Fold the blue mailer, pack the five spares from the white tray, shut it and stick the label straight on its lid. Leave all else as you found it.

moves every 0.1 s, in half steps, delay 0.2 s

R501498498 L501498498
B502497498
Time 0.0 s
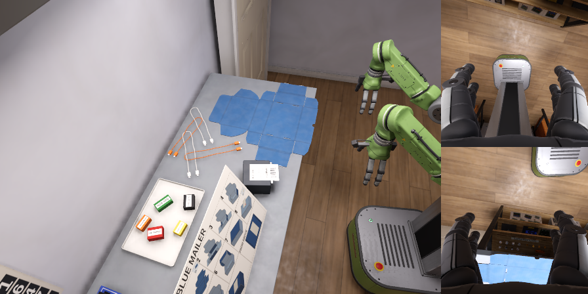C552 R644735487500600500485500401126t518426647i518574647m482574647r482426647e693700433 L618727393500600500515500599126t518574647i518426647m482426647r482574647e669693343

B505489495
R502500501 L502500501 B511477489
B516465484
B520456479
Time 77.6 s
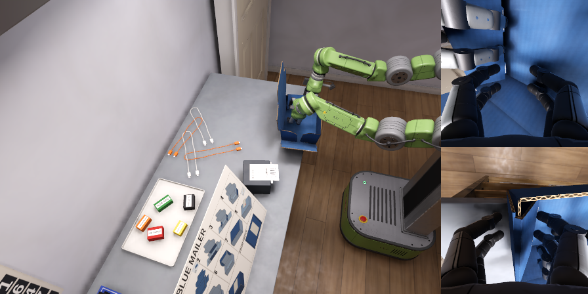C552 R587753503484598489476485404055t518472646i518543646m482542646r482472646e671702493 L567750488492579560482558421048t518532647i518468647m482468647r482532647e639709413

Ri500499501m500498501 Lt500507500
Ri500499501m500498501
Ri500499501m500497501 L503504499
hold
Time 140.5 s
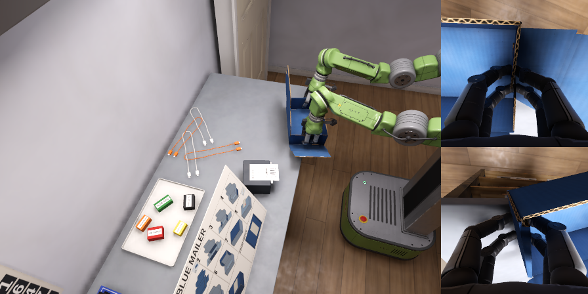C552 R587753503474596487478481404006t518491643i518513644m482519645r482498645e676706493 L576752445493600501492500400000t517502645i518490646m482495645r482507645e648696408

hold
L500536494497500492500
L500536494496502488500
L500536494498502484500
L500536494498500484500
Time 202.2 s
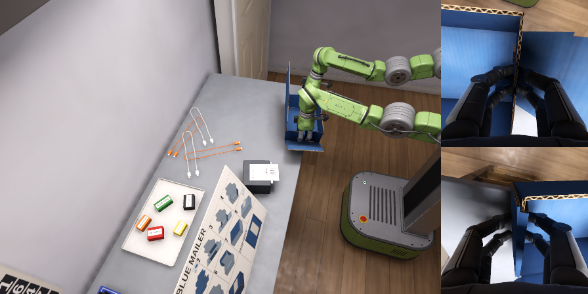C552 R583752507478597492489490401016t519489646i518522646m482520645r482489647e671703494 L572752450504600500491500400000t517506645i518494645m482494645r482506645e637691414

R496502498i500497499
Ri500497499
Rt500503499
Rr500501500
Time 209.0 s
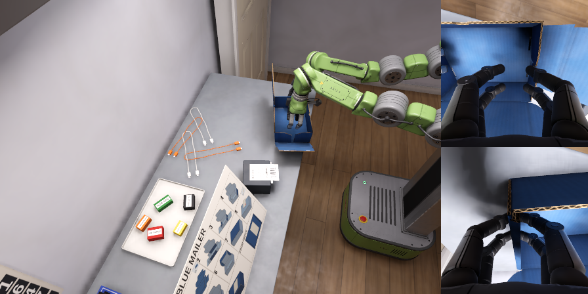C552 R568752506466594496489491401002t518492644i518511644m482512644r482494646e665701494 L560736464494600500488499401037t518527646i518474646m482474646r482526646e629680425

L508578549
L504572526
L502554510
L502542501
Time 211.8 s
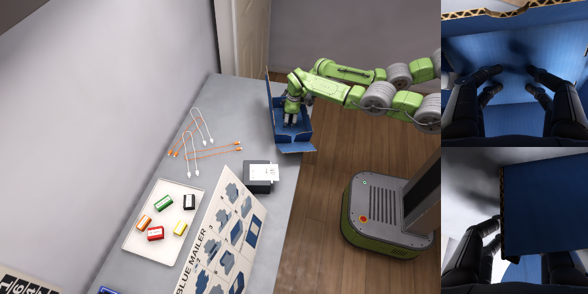C552 R559752507436577499494493400006t519489646i518511644m482514645r482492646e674711492 L560755479494600501488500401037t519527646i518473646m482472647r482528646e625682433

R498498499498500514500 L509530493i500486503
R500500500500500515500 L509526495t501510503
R498502499501500513500t500506498m500489495 L506522496i500486504
R497506501499500513500 L506518496
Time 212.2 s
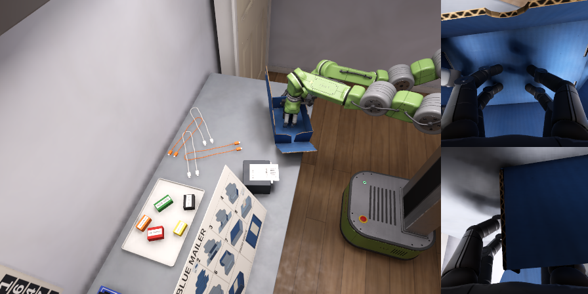C552 R559752507430571498495493400005t519489646i518510644m482514645r482493646e678713491 L560755479495600501488500401038t519527646i518473646m482472647r482528646e625682433

R496510500499500513500 L504516495t500509502i500487503
R496512500500502511500 L502514496
R496514500500502511500 Lt499505500
R496518500499500513500
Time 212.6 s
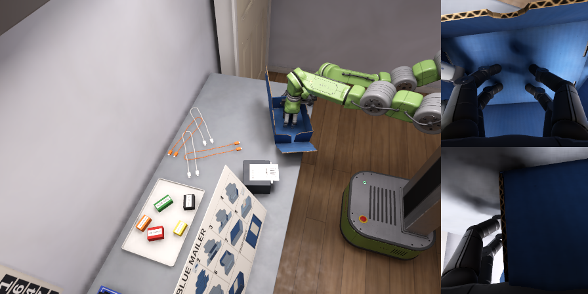C552 R559752507425566499495492400005t519489646i518510644m482514645r482493646e681715491 L560755479495600501488500401046t519532648i518470648m482472647r482528646e624682433

R494524500498500514500 Lt499501500i500490501
R494528500499500517500t500507497i500494499m500492498r500511495 Lt500499500i500491501
Lt500497500i500492501
Lt500497499
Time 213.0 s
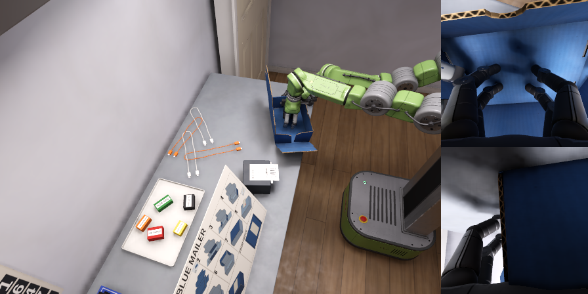C552 R559752507422563499496492400005t519489646i518510644m482514645r482493646e682716491 L561755479495600501488501401050t518534648i518468648m482472647r482528646e624682433

Lt500496499i500495501
Lt500495499i500496501
R494530498 Li500496501
Li500497501
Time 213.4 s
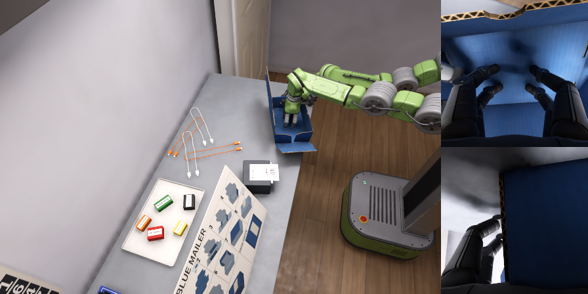C552 R559752507423564499495492400005t519490646i518511645m482515646r482494646e682716491 L561755479495600502488501401046t518530647i518468647m482472647r482528646e624682433

R494528498 L500512500t500496500i500501500m500503500r500498500
R494522498499500508500 L501506498t500494500i500505500m500505500r500495500
R494516500499500502500 L501496498i500506500m500505500
R494508500500498500500 L502478496t500494500m500505500r500495501
R499502497499500497500 L503456497t500494500i500506500m500505500r500495501
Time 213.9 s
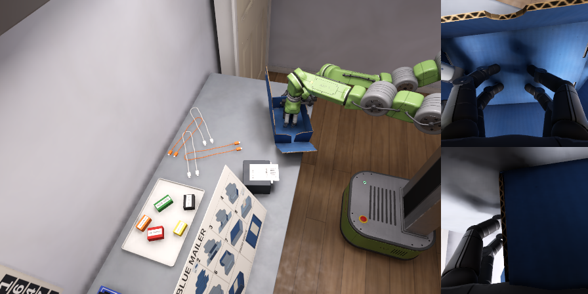C552 R559752507424565499494492400005t519490646i518511645m482515646r482494646e680715491 L561755479495600501488501401039t518525647i518470647m482475647r482525646e625682433

R517500496499508497500 L509434495t500494500i500506500m500505500r500495500
R535500495500514500500 L509418495500502500500t500494500i500506500m500505500r500494500
R544500493501516503500 L510422502505504498500t500494500i500506500m500505500r500493500e499476497
R542502492502518501500 L511436515511506494500t500494500i500506500m500505500r500494500
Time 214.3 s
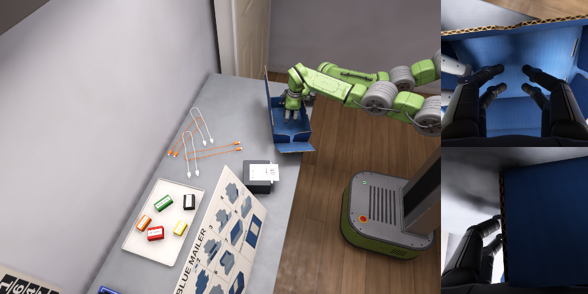C552 R559752507427568501491492401005t519490646i518511645m482514646r482494646e683715490 L561745479494600501488500401025t518518647i518477647m482480647r482520647e627679431

R539502495500518500500 L510452528518508493500t500494500i500506500m500506500r500494500
R536502496500518500500 L508462538523512492500t500494500i500506500m500506500r500493500
R538502497500516500500 L508472542523512492500t500494500i500506500m500506500r500494500
R536500496500516500500 L511480546520510493500t500494500i500507500m500506500r500493500
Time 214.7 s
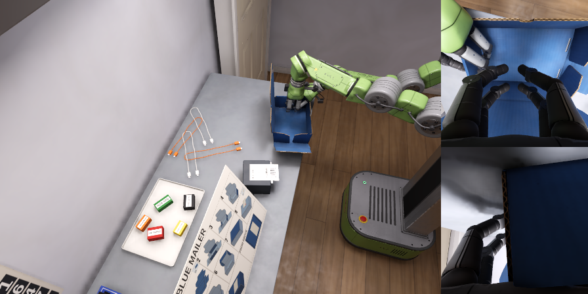C552 R568752506427567511479492403005t519490646i518511645m482514646r482494646e691717487 L563732483498599511483511402011t518511647i518484647m482486647r482513647e626675431

R523500497 L513490551518506494500i500507499m500506499r500494499
R510500498 L515502558515504495500i500507499m500506499
L514512560512502498500t500498499i500504499m500503499r500496499
Ri500492496 L512520553511500500500t500495497i500508497m500507497r500492496
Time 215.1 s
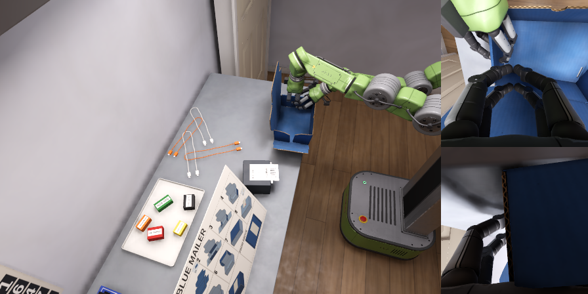C552 R574752506428567517470492405005t519490646i518511645m482514646r482494646e696718486 L565729495504597524478525406000t518505647i518491647m482492647r482506647e624672434

L511528537t500496498i500505498m500505498r500493498
L507530518t500496498i500506497m500506497r500493497
L505520504
L503506499502500501500m500506498
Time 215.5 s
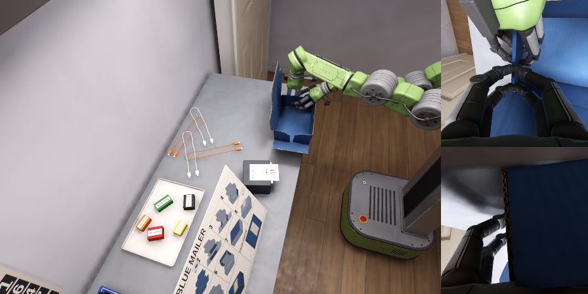C552 R574752506428567517470492405005t519490646i518511645m482514646r482494646e696718486 L567734505505595530477530407000t518504647i518492647m482493647r482505647e624674437

hold
Lt500497498i500505498m500505498r500494497
L501498498
Lr500495497
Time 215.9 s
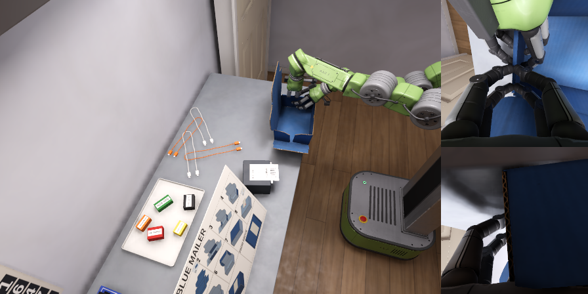C552 R574752506428567517470492405005t519490646i518511645m482514646r482494646e696718486 L567736505505595530477531408000t518504646i518492647m482493647r482505647e624674437

R503500499
R505502498
hold
Li500504498m500504498
Lt500497499
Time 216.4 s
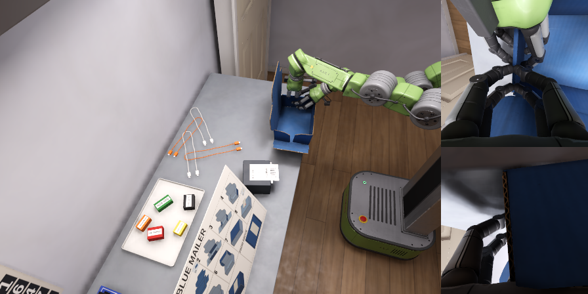C552 R574752506428567517470492405005t519490646i518511645m482514646r482494646e696718486 L567735505505595530477531408000t518504646i518492647m482493647r482505647e624674437

Lr500495498
L501502498
L501506498501500498500
L502508501499500497500
L502510501m500504498
L503510499t500498498r500496498
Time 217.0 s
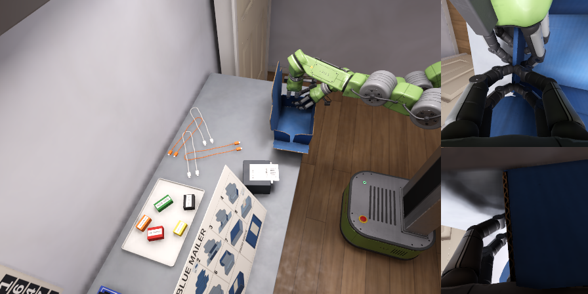C552 R574752506428567517470492405005t519490646i518511645m482514646r482494646e696718486 L567736506506595530478531408000t518504646i518492646m482493646r482505647e624674438

L503512499
L503516499t500496498i500508497m500508497r500492496
L504518500t500494499
L504524500t500495499i500507497r500492497
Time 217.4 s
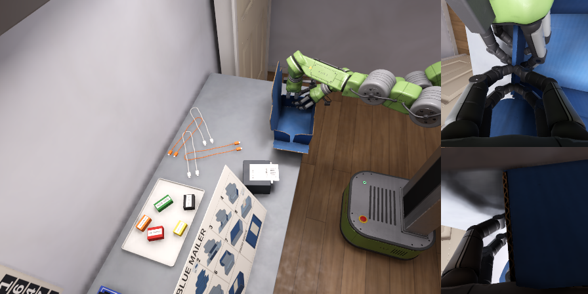C552 R574752506428567517470492405005t519490646i518511645m482514646r482494646e696718486 L567738506506595530477530407000t518504645i518492646m482493646r482505646e623674438

L504528500499500497500m500509496
Rm500493497 L504534500t500495498i500510495m500512495r500492496
L504540500t500495498i500512495m500513494r500490496
L503542497t500494498i500514494m500516494r500489495
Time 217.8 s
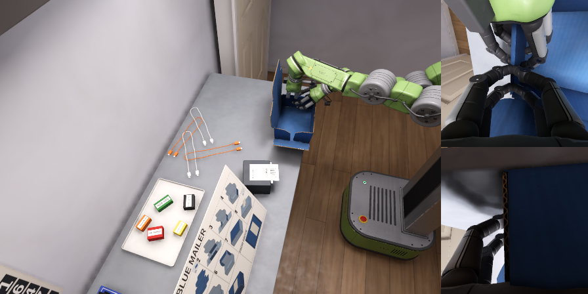C552 R574752506428567517470492405005t519490646i518511645m482513645r482492647e696718486 L567738507506595531477531408000t519501644i518492646m482491646r482502645e622673439

R499502497501500498500m500495498 Lt500494498i500516494m500518493r500488495
Lt500493497i500517493m500519492r500487494
Lt500497499i500512495m500514494r500492497
Lt500498500i500510497m500512496r500495498
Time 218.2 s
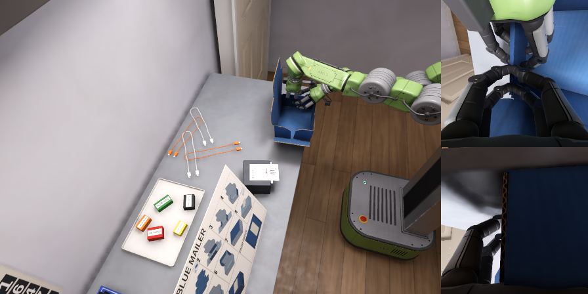C552 R575752506428567517470492405005t519490646i518511645m482512645r482491647e695718486 L567739507506595532477532408000t519499644i518491646m482490647r482501645e622673439

hold
hold
hold
L503540493
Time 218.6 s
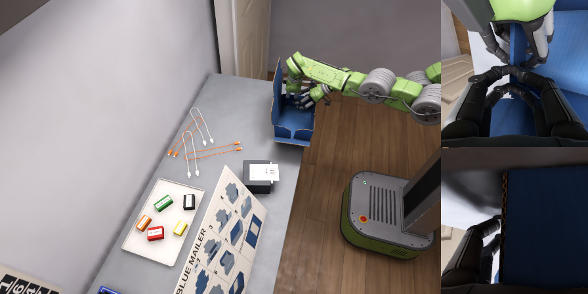C552 R575752506428567517470492405005t519490646i518511645m482512645r482491647e695718486 L567739507506595532477532408000t519499644i518490646m482490647r482501645e622673439

L504540491
L503542488
Rm500496499r500514494 L504542486
R499504497r500514493 L503542484
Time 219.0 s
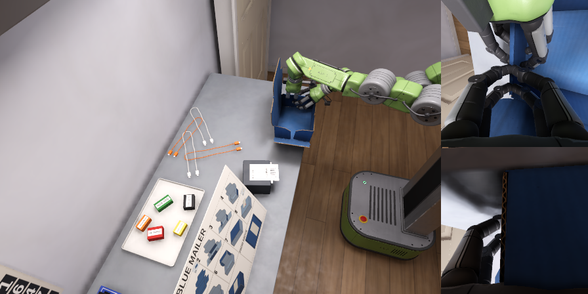C552 R574752506428567518470493405005t519490646i518511645m482513645r482492647e695718486 L567739506506594532477533408000t519499644i518490646m482490647r482501645e622673438

R499506497 L504544484
R498508499m500493498r500512494 L505544489
Lt500497499i500513496m500514495r500493497
Lt500496498i500514495m500516494r500492496
